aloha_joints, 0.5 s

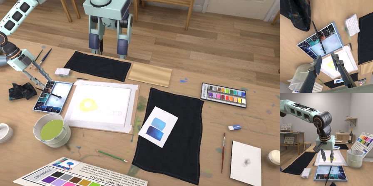R joints 10 65 -15 45 39 78 71, 703 -59 124, 6 42 -90, -99 15 0, 38. Torso joints 327. Base. Camera 1143 615 936, -52 -17 -84, -28 96 -2
[0.166, 1.139, -0.258, 0.792, 0.688, 1.360, 1.237, 0.28, 0.327, 0.000, 0.000, 0.000]

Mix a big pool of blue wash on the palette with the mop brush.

[0.175, 1.243, -0.247, 0.689, 0.690, 1.350, 1.243, 0.16, 0.327, 0.000, 0.000, 0.000]
